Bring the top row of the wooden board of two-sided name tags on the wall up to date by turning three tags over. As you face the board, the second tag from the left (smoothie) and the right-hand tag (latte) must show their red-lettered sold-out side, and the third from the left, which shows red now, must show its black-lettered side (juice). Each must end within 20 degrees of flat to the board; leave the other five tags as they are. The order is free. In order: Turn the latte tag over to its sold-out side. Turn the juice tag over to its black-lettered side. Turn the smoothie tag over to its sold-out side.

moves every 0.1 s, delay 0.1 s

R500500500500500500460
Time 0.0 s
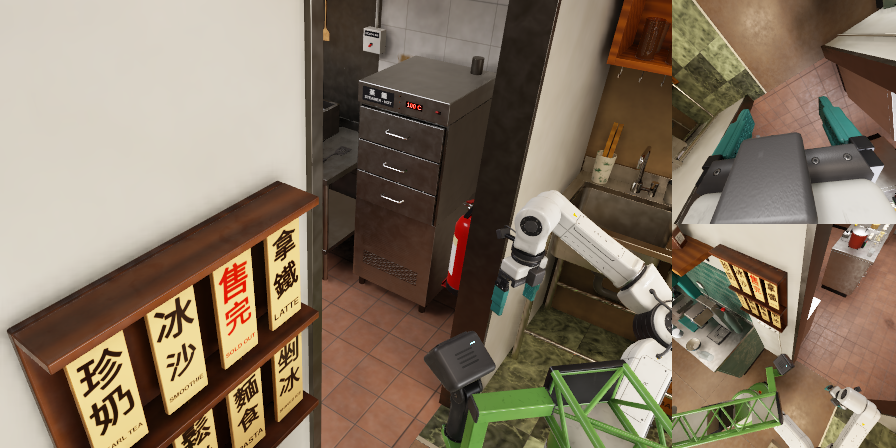C533 R606714497497600501414498448094e670695459

R497500499500499502460
R492501496499497505460
R485503493498495509500
R478505490497493513460
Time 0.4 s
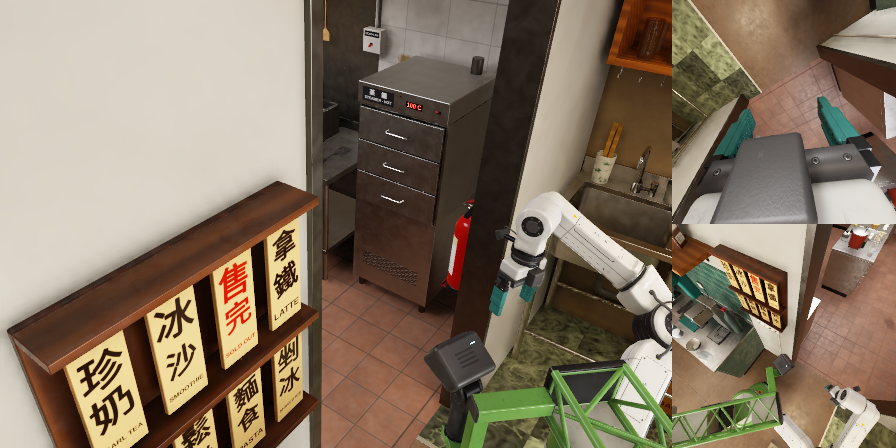C533 R604714496492600500416493446087e671696460

R473506489496492516460
R472505488495492517460
R472504487495492517460
R473503486495491517460
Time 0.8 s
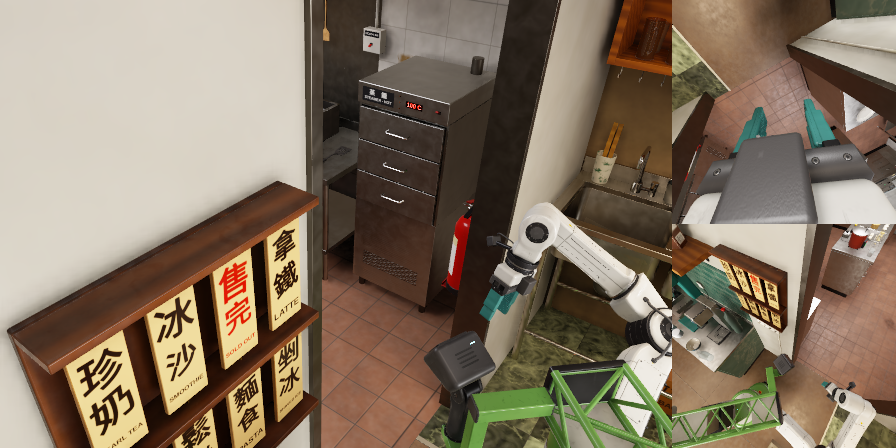C533 R593717491470595491427472438051e672705465

R473503486495491517460
R473503486495492517463
R474502485495492517500
R474501485495492517500
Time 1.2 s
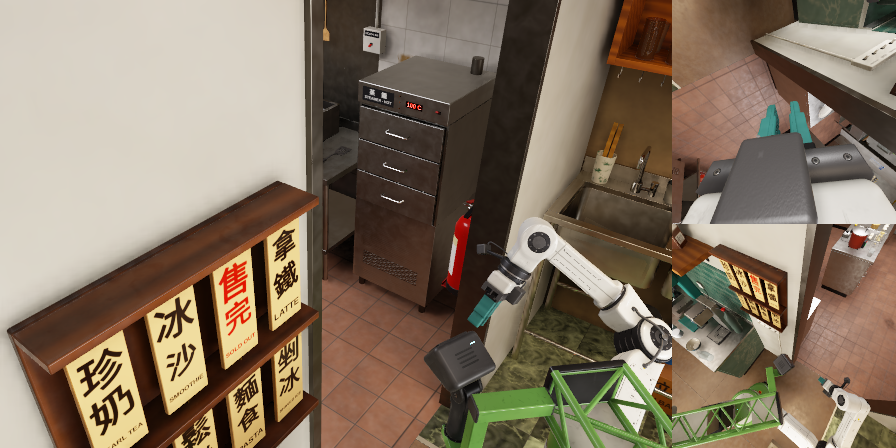C533 R582718485450584480444451433015e672717471

R474501485495492517500
R474500484495492517500
R475499484495492517500
R476499483494492517500
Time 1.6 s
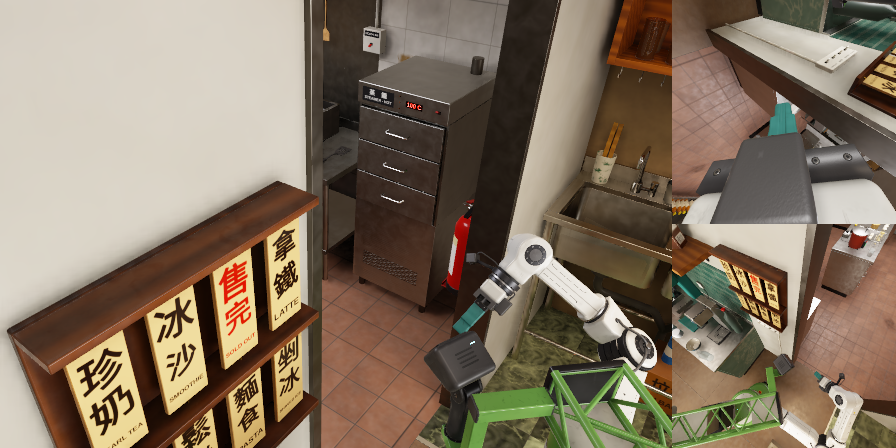C533 R571718478434568467467435431000e669731477

R476499483494492517500
R476498483494492517500
R476497483494492517500
R477497482494492517500
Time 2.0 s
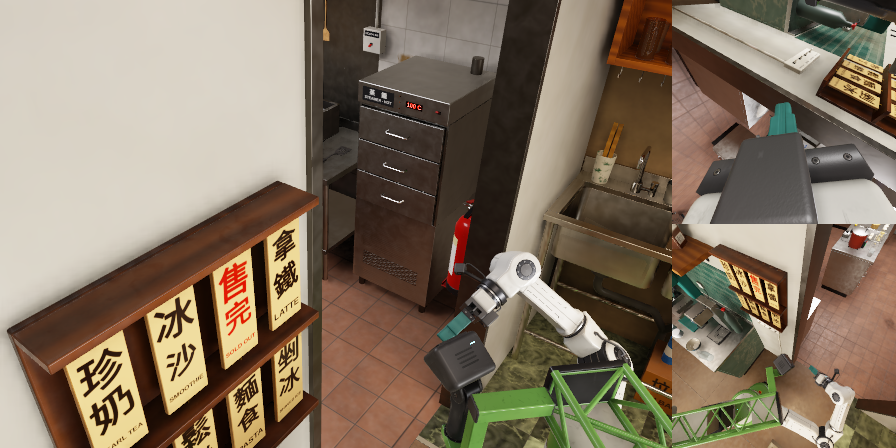C533 R560718471425547454492424435000e663746482

R478496482494493517500
R479496481494493517500
R479495481494493517500
R479495481494493517500
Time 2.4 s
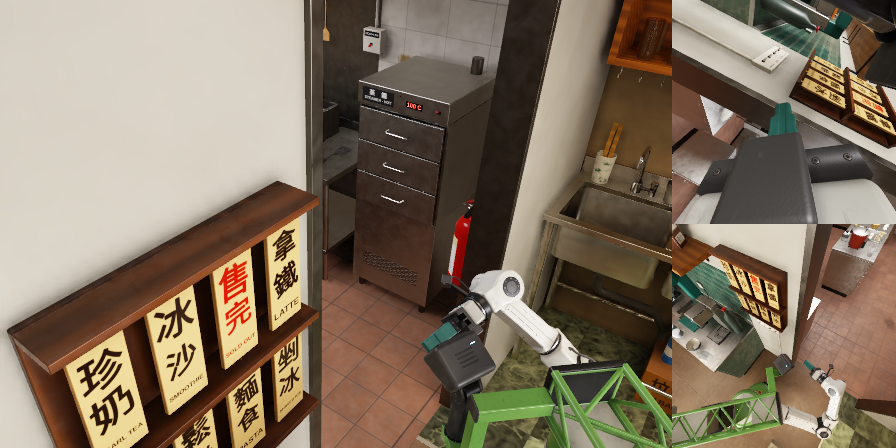C533 R551716463422523442519420443000e653762485

R480494480494494517500
R481493479493494517500
R481493479493494517500
R481493479493494517500
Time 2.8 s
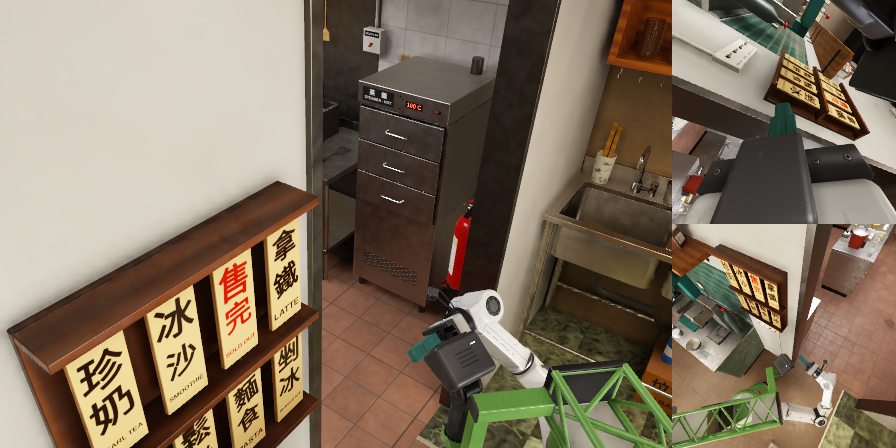C533 R542714455425498434543423453000e640778485

R482492478493495517500
R483491477493495517500
R483490477492495517500
R483490476492496517500
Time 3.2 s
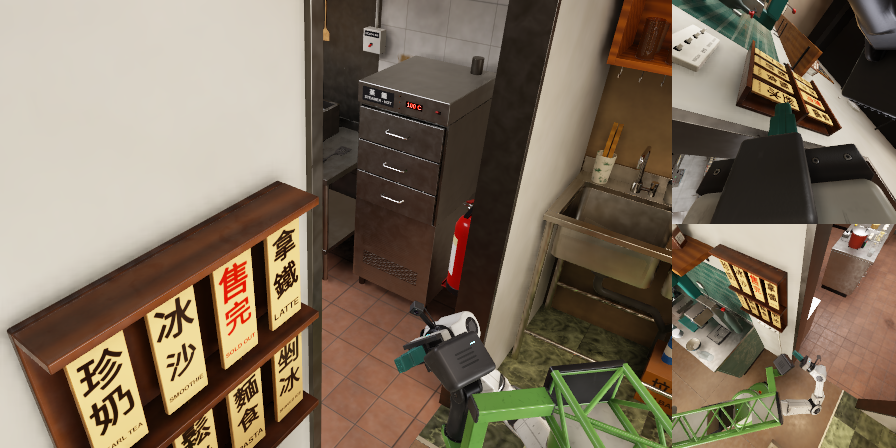C533 R535710445434473430565432465000e624792481

R484489475491496517500
R486488474491497517500
R486487474490498517500
R486486473490498517500
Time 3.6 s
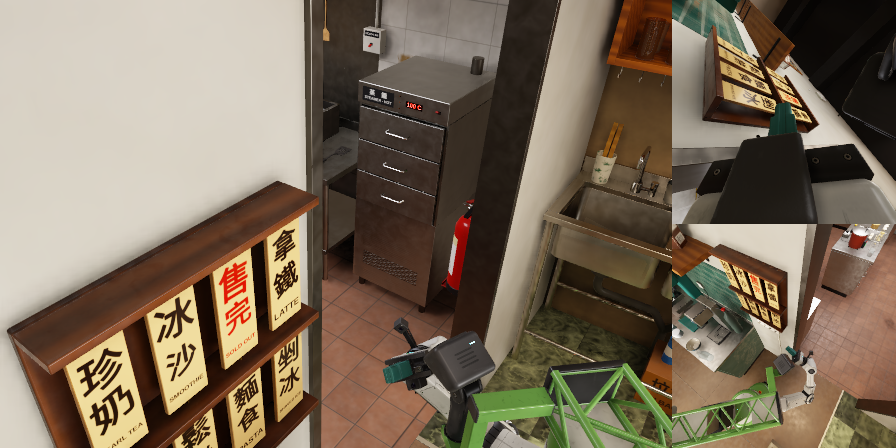C533 R528705434447449432582447477000e606804472

R487484472489499516500
R488483471489500515500
R488481470488502515500
R488479470488503514500
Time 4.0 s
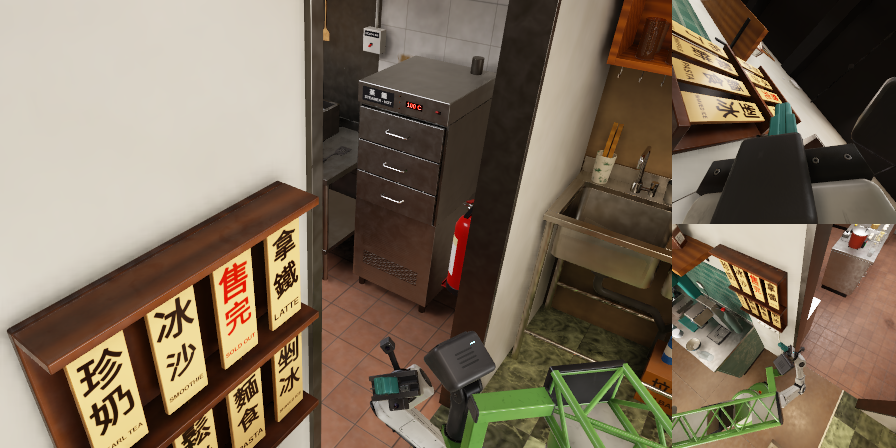C533 R523699422462428441592464485000e588812459

R489478472488504511500
R489477474488505509500
R487476476488506507500
R485476479488507505500
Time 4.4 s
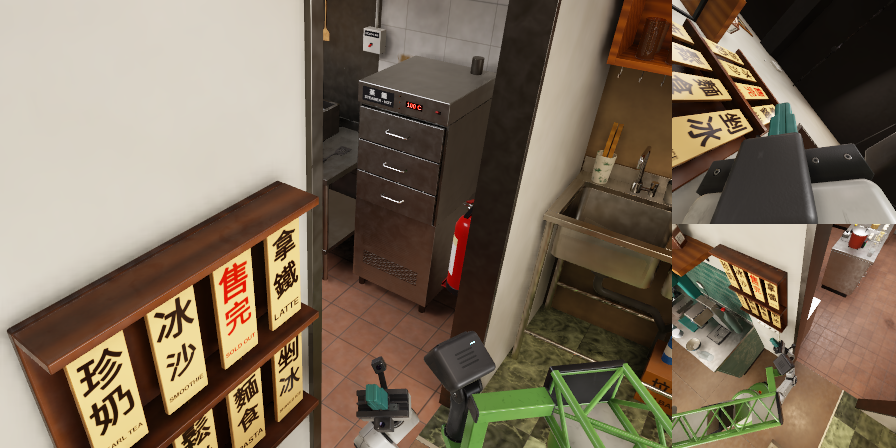C533 R518689411472414457596476484000e571815442

R484475481487508503500
R482473483487509501500
R479472484487509498500
R478472487486510496500
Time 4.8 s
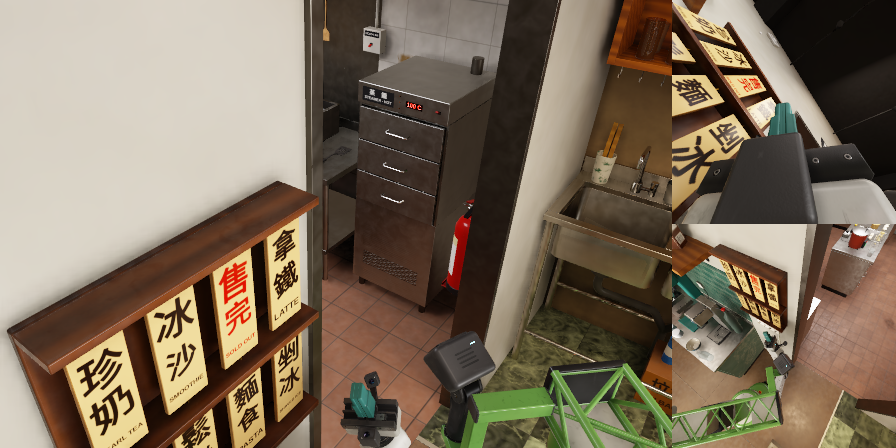C533 R510678403471407477594476476000e556812423

R479473488485511494500
R480475490485511492500
R482477492486510491500
R484478494486509490500
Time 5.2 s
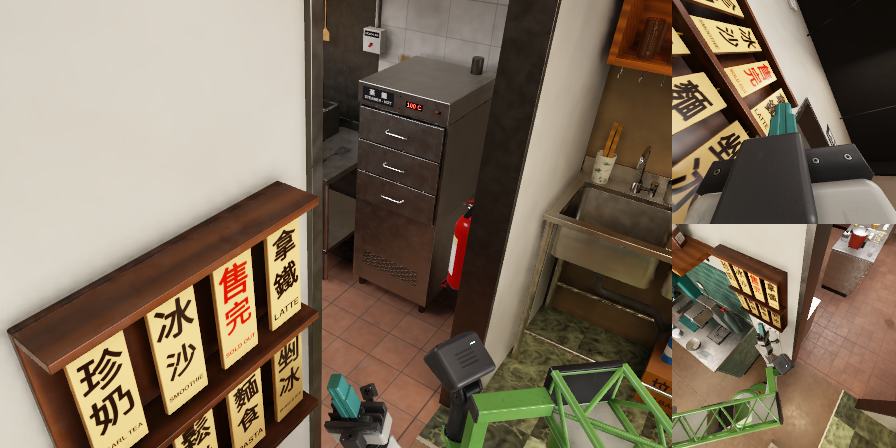C533 R501667399460408502587461469000e543803402

R486480495486509489500
R487482496487509488500
R488483497487508488500
R489484498487507488500
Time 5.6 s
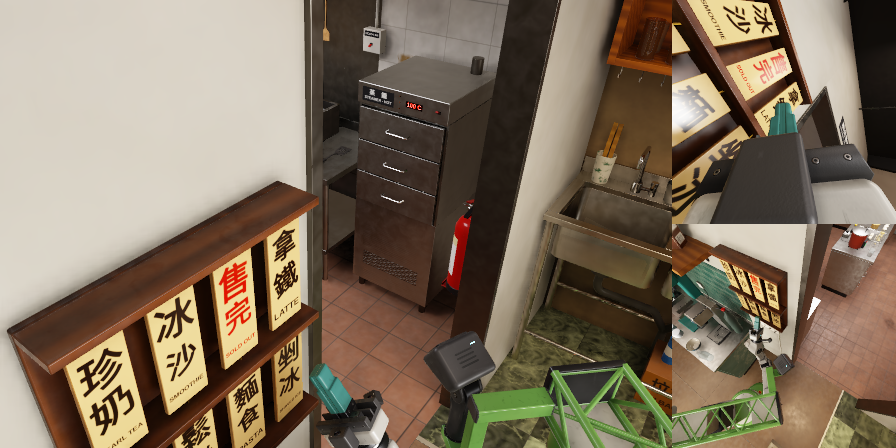C533 R495659397447419525575442467000e536791387

R491485499488507487500e490462469
R492486500488507486500e493461467
R494487500489506485500e495459469
R494488500489505484500e496457474
